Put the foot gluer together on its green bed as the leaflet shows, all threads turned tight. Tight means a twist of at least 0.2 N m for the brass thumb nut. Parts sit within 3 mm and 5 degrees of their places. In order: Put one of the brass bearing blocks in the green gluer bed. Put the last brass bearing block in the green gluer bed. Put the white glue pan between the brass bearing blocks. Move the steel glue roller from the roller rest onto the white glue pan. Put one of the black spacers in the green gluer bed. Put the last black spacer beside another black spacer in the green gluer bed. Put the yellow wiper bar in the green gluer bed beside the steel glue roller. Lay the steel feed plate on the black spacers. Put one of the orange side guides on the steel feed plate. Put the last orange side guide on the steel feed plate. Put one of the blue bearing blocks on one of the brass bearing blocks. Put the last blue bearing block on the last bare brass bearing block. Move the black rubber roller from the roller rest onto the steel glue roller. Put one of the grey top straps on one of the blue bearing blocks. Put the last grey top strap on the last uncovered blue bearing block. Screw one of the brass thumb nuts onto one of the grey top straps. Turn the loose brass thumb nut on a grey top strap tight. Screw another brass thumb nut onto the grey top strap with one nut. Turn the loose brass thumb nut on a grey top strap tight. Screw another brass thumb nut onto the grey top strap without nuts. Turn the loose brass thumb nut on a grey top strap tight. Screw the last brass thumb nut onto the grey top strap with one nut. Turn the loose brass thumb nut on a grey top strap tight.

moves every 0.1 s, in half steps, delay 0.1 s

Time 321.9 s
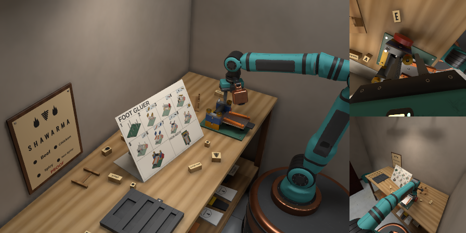C535 R573750633500600500597500524036

R500504500500430500500
R502504500500464500500
R502502498
hold
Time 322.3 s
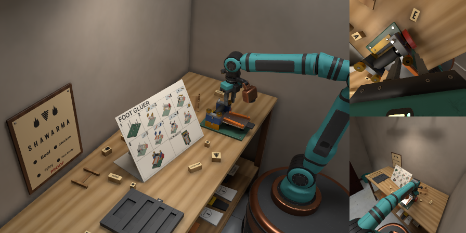C535 R573751633500600500579500561036

hold
R502498500500500500500
hold
hold
R500498498500500500478
